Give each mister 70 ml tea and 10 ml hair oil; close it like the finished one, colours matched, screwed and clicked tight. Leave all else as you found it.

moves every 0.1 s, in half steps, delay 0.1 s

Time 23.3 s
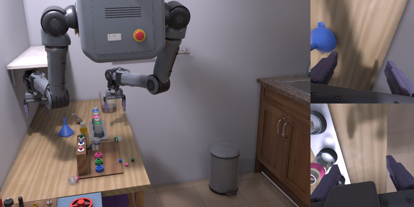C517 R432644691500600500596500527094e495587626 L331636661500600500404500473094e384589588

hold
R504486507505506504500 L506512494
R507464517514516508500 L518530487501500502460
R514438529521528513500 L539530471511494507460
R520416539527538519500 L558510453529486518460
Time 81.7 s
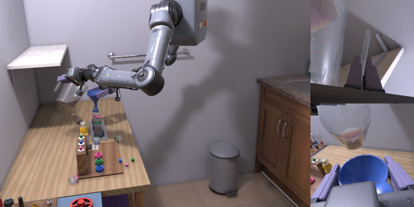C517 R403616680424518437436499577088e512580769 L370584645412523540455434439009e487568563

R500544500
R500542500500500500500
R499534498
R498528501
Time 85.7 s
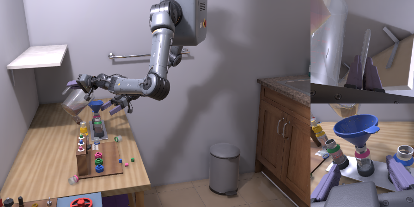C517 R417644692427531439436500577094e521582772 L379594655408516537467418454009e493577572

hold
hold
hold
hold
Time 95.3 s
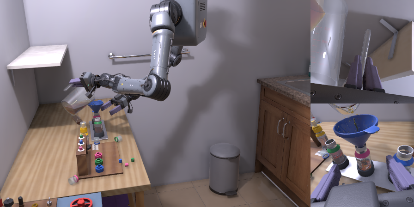C517 R417644692427531439436500577094e521582772 L381591658407511535475410463009e494578575

hold
hold
hold
hold
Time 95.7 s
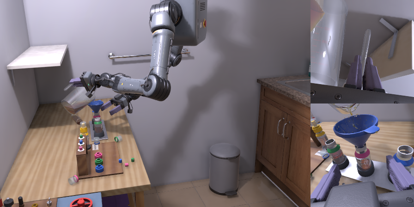C517 R417644692427531439436500577094e521582772 L382591658407511535475410464009e494578575

hold
hold
hold
L501498502
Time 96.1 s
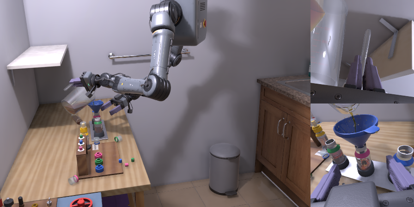C517 R417644692427531439436500577094e521582772 L382591658407511535475410464009e494578575

L501498502499500503500
L501498502
hold
L500496500
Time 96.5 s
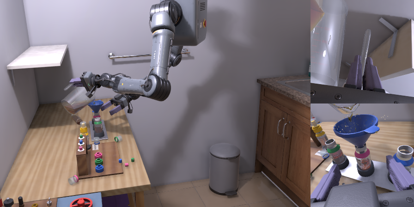C517 R417644692427531439436500577094e521582772 L382591659407511535476410464009e494579575

hold
hold
hold
hold
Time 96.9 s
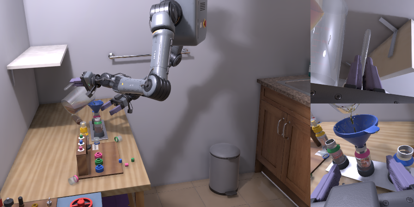C517 R417644692427531439436500577094e521582772 L382590659407511535476410464009e494579575

hold
hold
hold
hold
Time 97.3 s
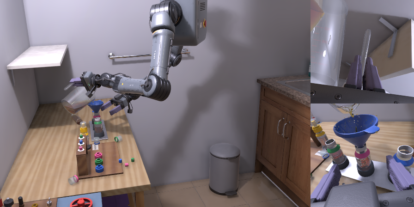C517 R417644692427531439436500577094e521582772 L382590659407511535476410464009e494579575

hold
hold
hold
hold
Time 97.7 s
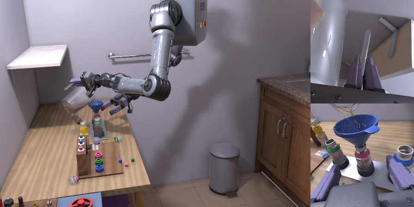C517 R417644692427531439436500577094e521582772 L382590659407511535476410464009e494579575

hold
hold
hold
hold
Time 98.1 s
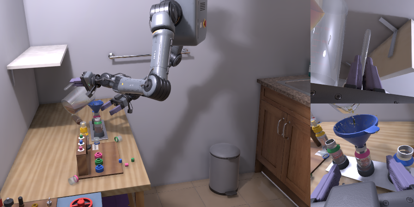C517 R417644692427531439436500577094e521582772 L382590659407511535476410464009e494579575

hold
hold
hold
hold
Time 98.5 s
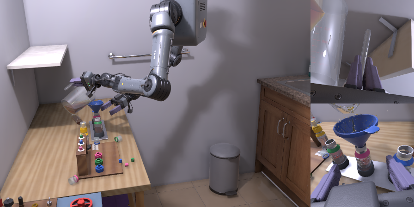C517 R417644692427531439436500577094e521582772 L382590659407511535476410464009e494579575

hold
hold
hold
hold
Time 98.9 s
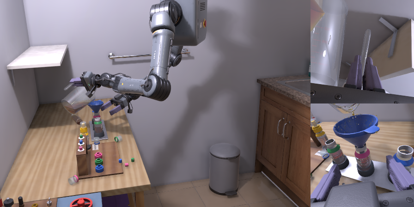C517 R417644692427531439436500577094e521582772 L382590659407511535476410464009e494579575

hold
hold
hold
hold
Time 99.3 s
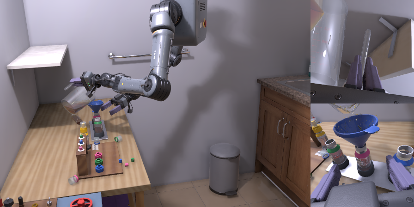C517 R417644692427531439436500577094e521582772 L382590659407511535476410464009e494579575

hold
hold
L501498502498500501500
hold
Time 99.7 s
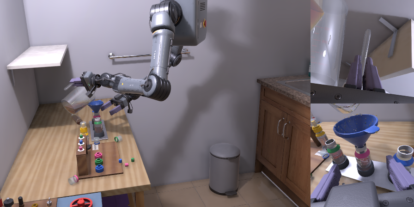C517 R417644692427531439436500577094e521582772 L382590659407511535476409465009e494579575

hold
hold
hold
hold
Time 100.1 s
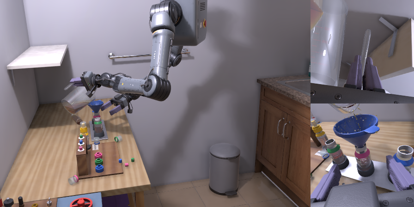C517 R417644692427531439436500577094e521582772 L382590659407511535477409465009e494579575

hold
hold
hold
hold
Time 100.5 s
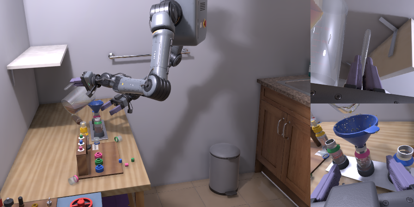C517 R417644692427531439436500577094e521582772 L382590659407511535477409465009e494579575

hold
hold
L500498500
hold
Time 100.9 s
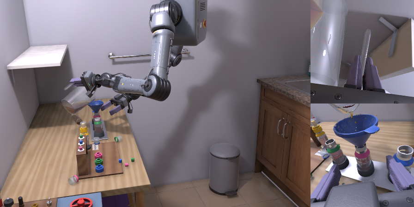C517 R417644692427531439436500577094e521582772 L382590659407511535477409465009e494579575

hold
hold
hold
hold
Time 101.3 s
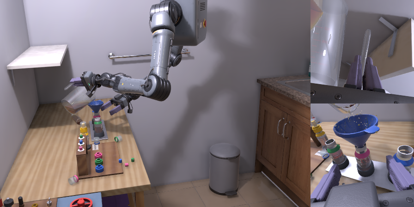C517 R417644692427531439436500577094e521582772 L382590659407511535477409465009e494579575

hold
hold
L497500499
L495502496503500498500
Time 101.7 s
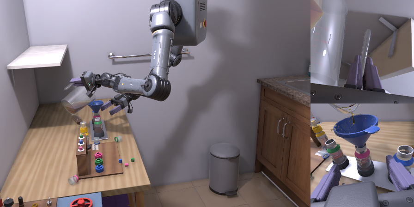C517 R417644692427531439436500577094e521582772 L382590659407511535477409465009e494579575

L494506494507500496500
L493508492506500494500
L493508492506500494500
L493506492507500496500
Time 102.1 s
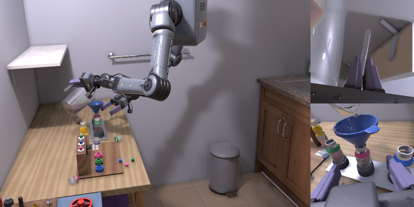C517 R417644692427531439436500577094e521582772 L381592658407512535474411462009e494578575

L493506492507500496500
L493504492506500494500
L490494487508500493500
L485484481511500491500e485484478
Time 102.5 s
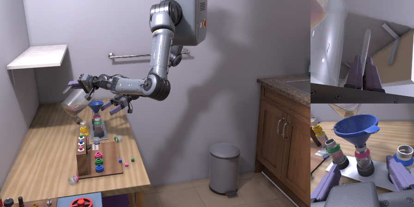C517 R417644692427531439436500577094e521582772 L379593656408515536470415457009e493577573

L479478475515500487500
L473470469519500485500
L472470467519500485500
L472472467517500486500
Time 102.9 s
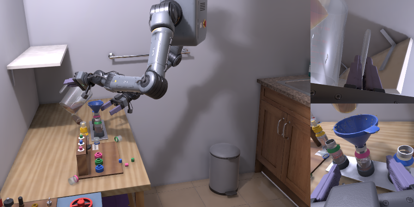C517 R417644692427531439436500577094e521582772 L374588650410520538461425447009e489571566

L476476474514500488500
L483482482511498491500
L492490491507498496500
hold
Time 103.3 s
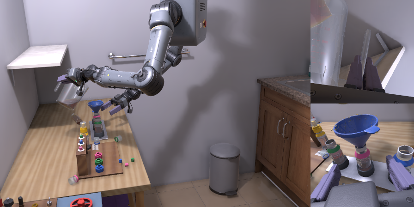C517 R417644692427531439436500577094e521582772 L370584645411523540456433440009e487568563

hold
L500500500502500499500
hold
hold
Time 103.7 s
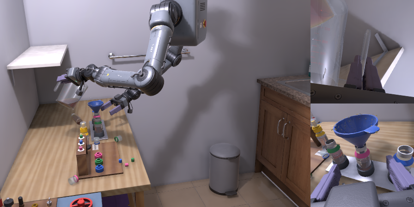C517 R417644692427531439436500577094e521582772 L370584645411523540455434439009e487568563

R495476496496500505500e495494507
R489452493492500509500
R482432489489500513500
R480428486487500514500
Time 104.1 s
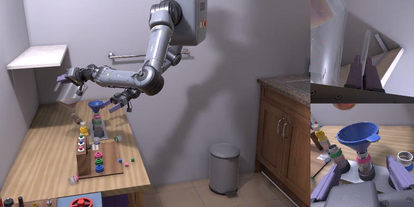C517 R416637691425525438436500577094e521581773 L370584645411523540455434439009e487568563

R475450480490500510500 L500498500
R469480474494500506500
R463496468
R462504469
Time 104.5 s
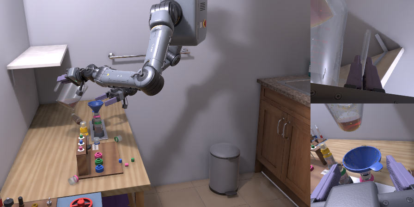C517 R410628686424516437436501577094e517582769 L370584645411523540455434439009e487568563

R466506473
R471506477
R483504487
hold
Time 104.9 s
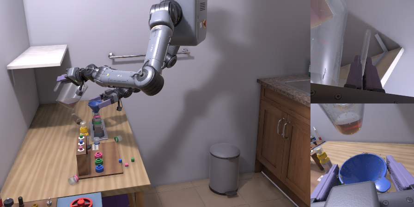C517 R403629681424516437436501577094e512582763 L370584645411523540455434439009e487568563

hold
R500500500500500500497
hold
hold
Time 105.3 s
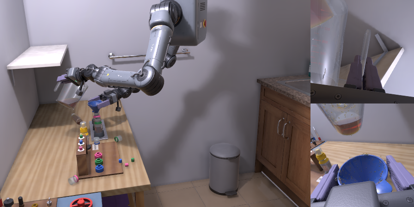C517 R402629680424516437436501577094e511582762 L370584645411523540455434439009e487568563

hold
R500500500500500500497
hold
R500500500500500500497
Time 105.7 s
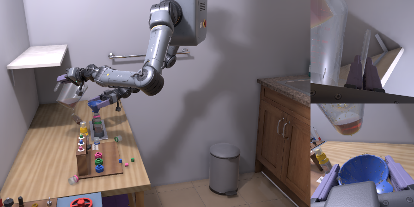C517 R402629680424516437436501577089e511582762 L370584645411523540455434439009e487568563

hold
hold
hold
hold
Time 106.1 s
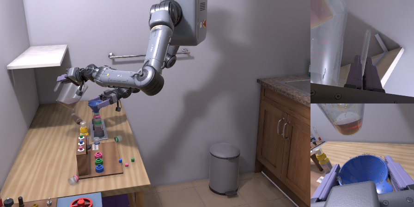C517 R403629680424516437436501577088e511582762 L370584645411523540455434439009e487568563

hold
R500478500 L498480505
R500454500 L495466512
R498436504 L490474531
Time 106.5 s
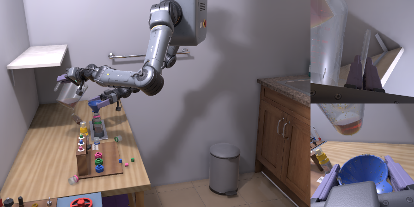C517 R403626680424516437436501577088e512582765 L370581646411523540455434439009e485567563

R498434508e498484538 L486494549
R493452536e497480543 L487508558
R484474564502498499500 L485512559
R479488581 L487514558
